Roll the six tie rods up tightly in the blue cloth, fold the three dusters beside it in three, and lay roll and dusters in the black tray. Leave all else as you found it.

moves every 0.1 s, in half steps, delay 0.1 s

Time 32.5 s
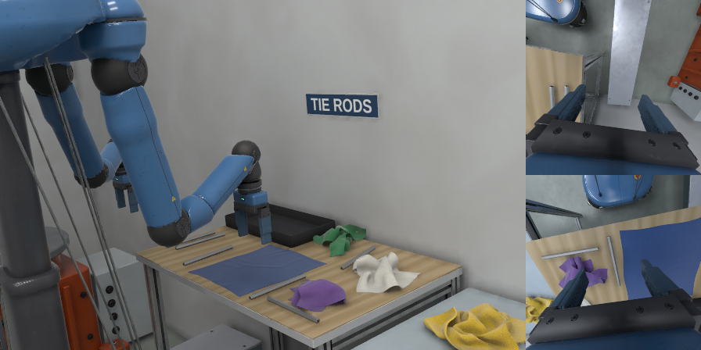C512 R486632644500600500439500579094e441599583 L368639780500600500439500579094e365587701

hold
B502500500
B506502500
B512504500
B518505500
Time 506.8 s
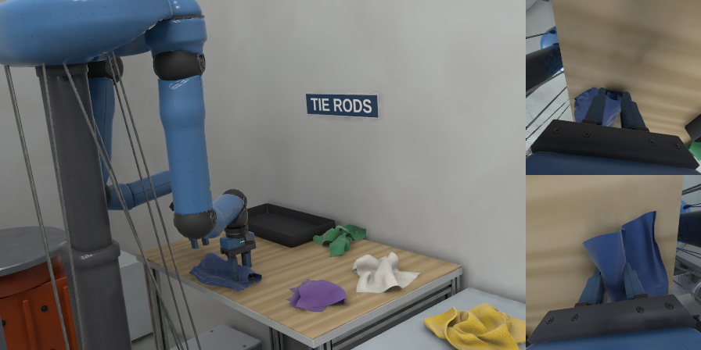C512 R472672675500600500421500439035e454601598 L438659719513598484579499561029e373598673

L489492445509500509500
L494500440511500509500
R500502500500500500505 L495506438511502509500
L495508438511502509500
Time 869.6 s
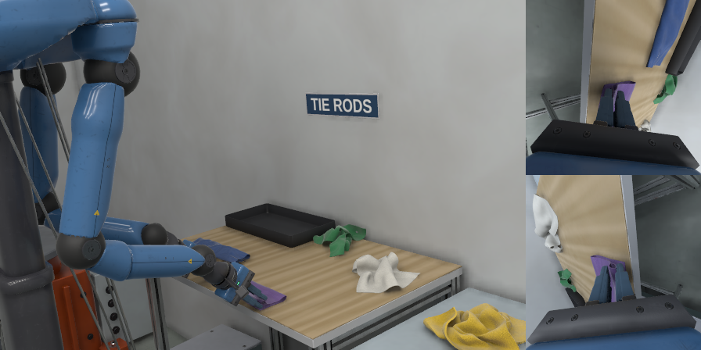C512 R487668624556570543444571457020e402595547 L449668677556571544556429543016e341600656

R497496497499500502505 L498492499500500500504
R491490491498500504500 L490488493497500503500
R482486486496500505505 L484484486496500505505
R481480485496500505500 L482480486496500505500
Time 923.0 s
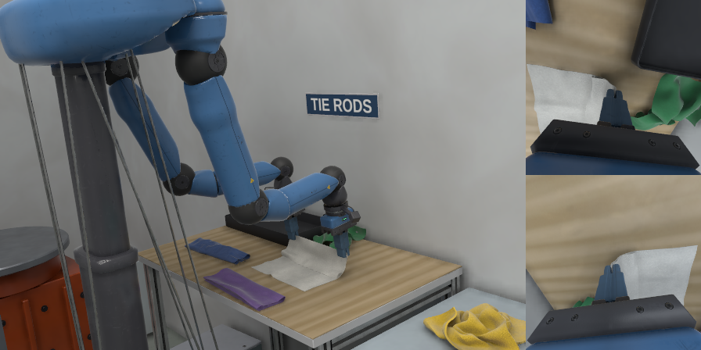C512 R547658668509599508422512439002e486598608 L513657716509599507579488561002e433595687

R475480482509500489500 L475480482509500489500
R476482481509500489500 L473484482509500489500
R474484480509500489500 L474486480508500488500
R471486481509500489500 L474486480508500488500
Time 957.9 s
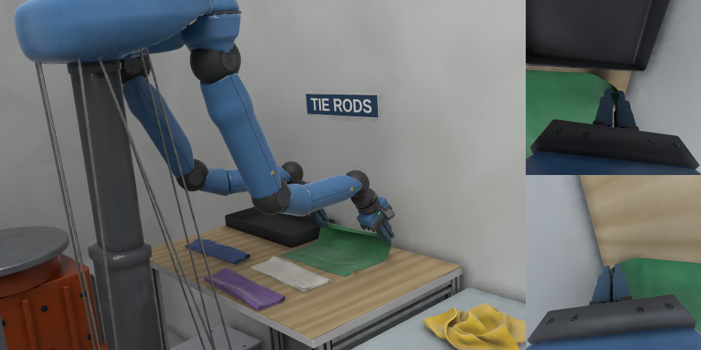C512 R584655689542584533433554448007e500596617 L540656740541585533567447552010e442594694

hold
hold
Re500510500 Le500510500
Re500518500 Le498520499
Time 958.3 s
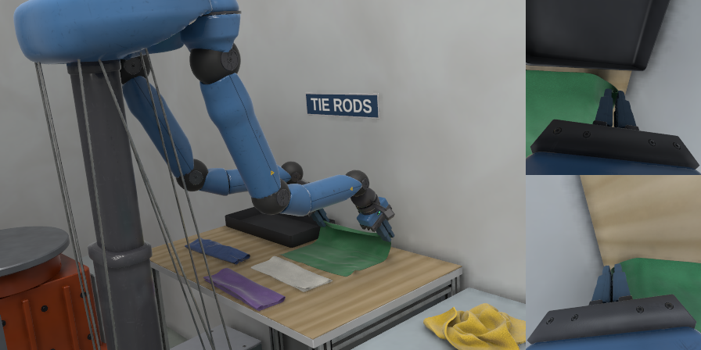C512 R584655689542584533433554448007e500596617 L540656740541585533567447552010e442594694

R500498500e500524500 Le498526499
Re500528500 Le498528499
Re500534500 Le498534499
R500498500e500536500 Le500538500
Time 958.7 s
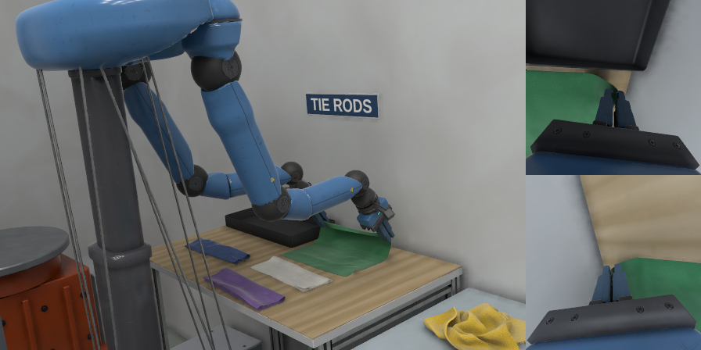C512 R584655689542584533433554448007e499601617 L540656740541585533567447552010e441599693

Re502538501 Le500538500
Re502538501 L502498501e502538501
Re503538503 Le502538501
Re503538503 Le504538502
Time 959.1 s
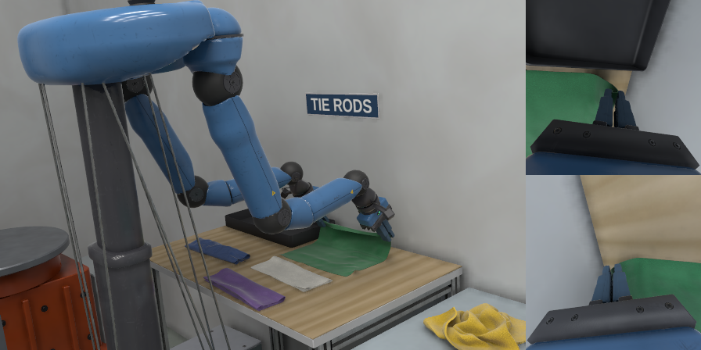C512 R584655689542584533433554448007e499609617 L540656740541585533567447552010e441608693

Re505538504 Le504538502
Re505536504 Le504538502
R500500500e505532504 Le504532502
Re505526504 Le504526502
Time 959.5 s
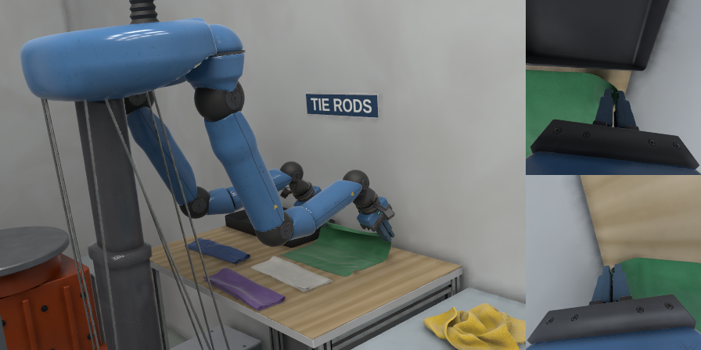C512 R584655689542584533433554448007e500618618 L541656740542585533567447552010e442616694

Re503520503 L500502500e504520502
R500502500 Le502514501
hold
hold
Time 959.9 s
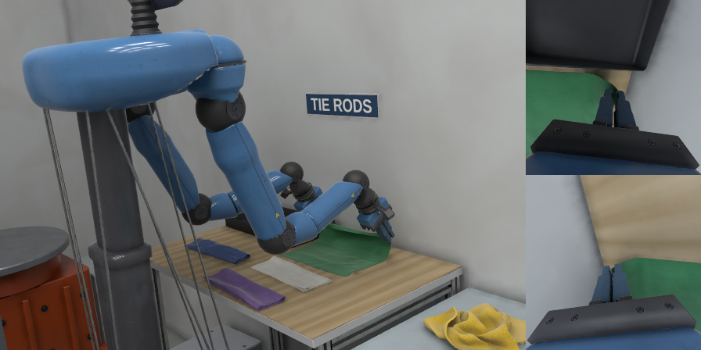C512 R584656689542584533433554448007e501622618 L541656740541585533567447552010e443621694

hold
R498500499
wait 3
R492510494491500511500 L493508497491500509500
R484518486483500523500 L488518492484500521500
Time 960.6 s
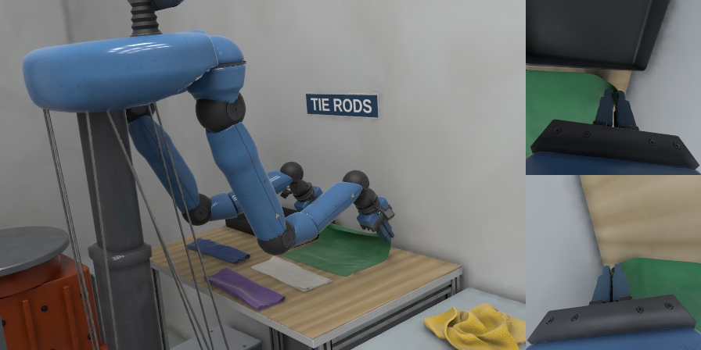C512 R584656689542584533433554448007e501622618 L541656740541585533567447552010e443621694

R481520485480500526500 L488520492480502526500
R481520485480500526500 L485520494480502526500
R482518487481500524500 L485518494481500524500
R482516487484500521500 L484516491484500521500
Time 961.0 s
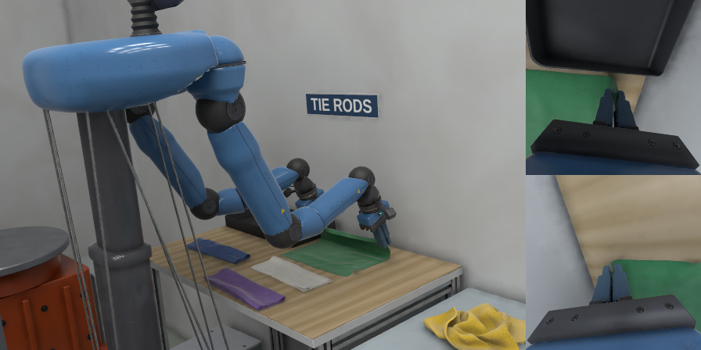C512 R580660686526595520425533442007e506619622 L538660739526595520575467558010e449618698

R482516487485500519500 L484516491487500520500
R484516486485500519500 L486516492486500518500
R485516489486500518500 L486516492486500518500
R485516489486500518500 L486514492486500518500
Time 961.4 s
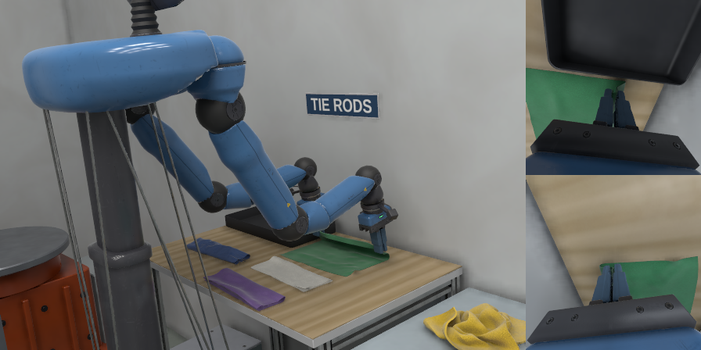C512 R577664683511599508422513439007e510616627 L535664737511599508578486560010e455614701

R485516489487500518500 L486514492487500518500
R485516489487500518500 L485514494487500518500
R485514489486500518500 L486514492486500518500
R486512492486500516500 L488512492486500516500
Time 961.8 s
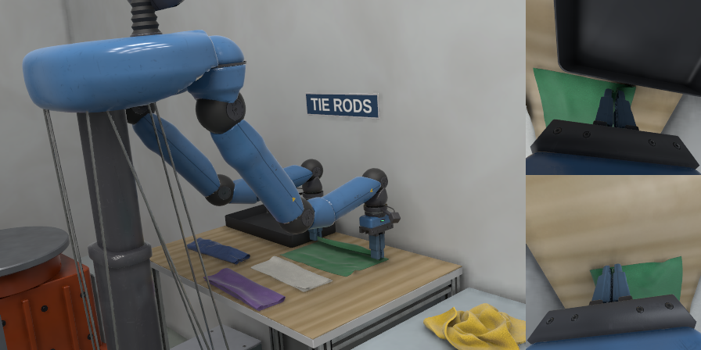C512 R573668681497600498421496438007e515613630 L532667735497600498579504561009e460609704

R491508496493500510500 L493508497493500510500
R496502498 L498502499
hold
hold
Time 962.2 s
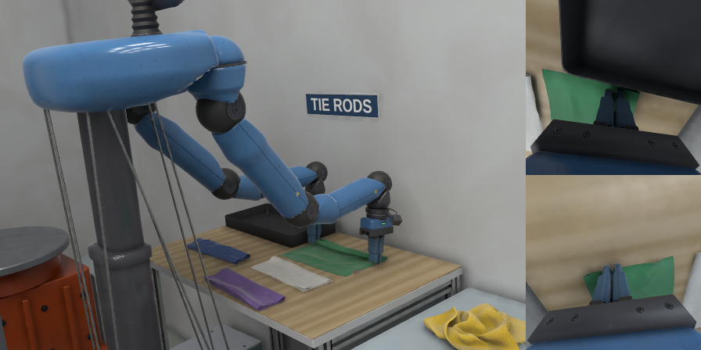C512 R571670680489599491422486439007e517610632 L530670734489599492578514561009e464606706

hold
hold
R497500497 L494500495
R494500495500500500504 L489500491500500500510
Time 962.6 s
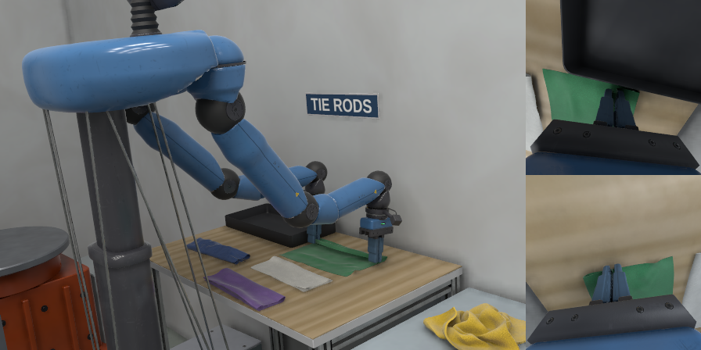C512 R571669679489599492422486439007e517610632 L530669734489599492578514561009e464606706

R492498494 L487498490501500498500
R492496494501500498513 L490496493501500498512
R492496494502500496500 L490498493501500498500
R490498493502500496511 L492498494502500496521
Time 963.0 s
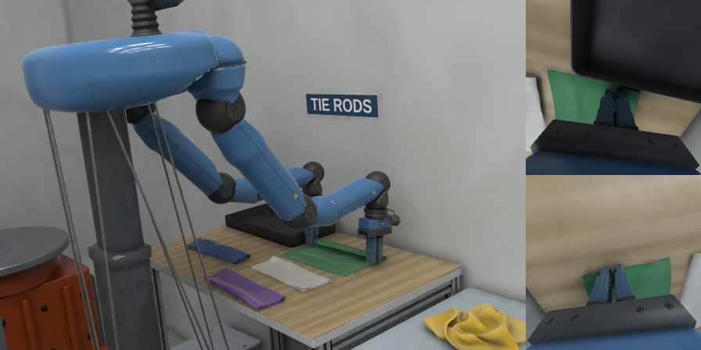C512 R570669678489599492422487439020e516612631 L528669732490599492578513561009e461609704

R492498494 L492498494503500497500
R492498494501500498509 L492498494503500499510
R492498494503500497500 L492496492501500498500
R494496495503500497500 L492496494502500496500
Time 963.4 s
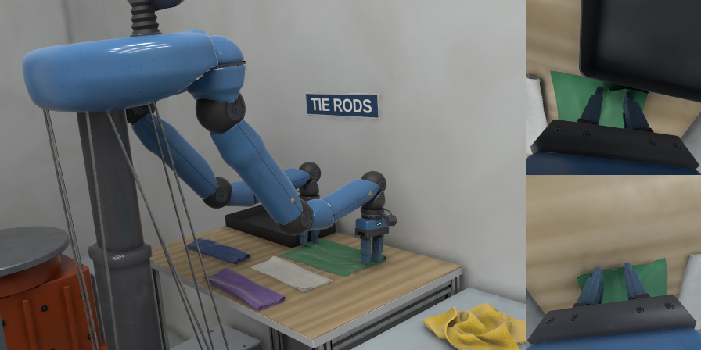C512 R568669677491599493422489439040e513614629 L526669731492599494579510561040e458612703

R496486498502500496500 L496486498503500497500
R500476504502500496500 L504476502503500497500
R512476516503500497500 L516476509502500496500
R524482526503500497496 L525484518502500496496
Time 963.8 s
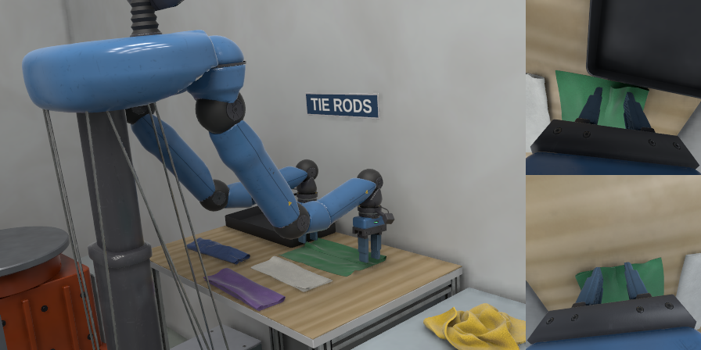C512 R567666677494600495421492439040e511616627 L525666731494600496579507561040e456613701

R532492532 L532492525
R535500535501500498494 L534502528500500500494
R533504534 L534504526
R528504530 L530502522
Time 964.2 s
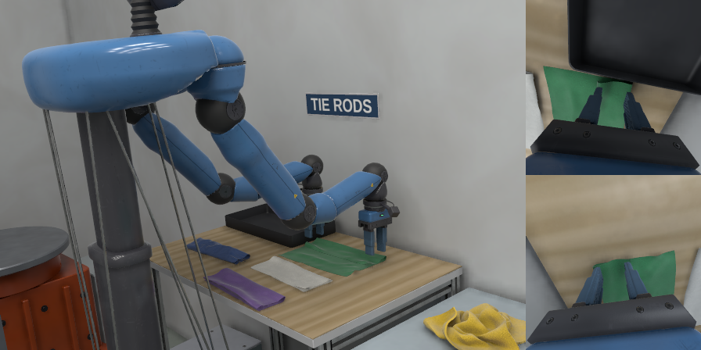C512 R574664683496600496421494439037e516611632 L532664736495600496579506561040e462608705

R517500516 L517500512
hold
hold
hold
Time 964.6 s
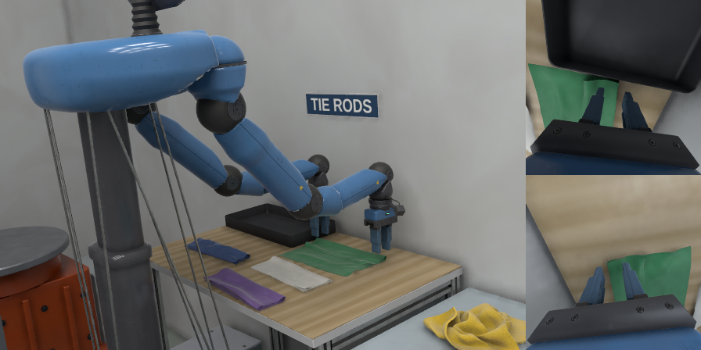C512 R578664688496600497421495439034e520606636 L536665739495600496579506561034e466604707

hold
hold
hold
hold
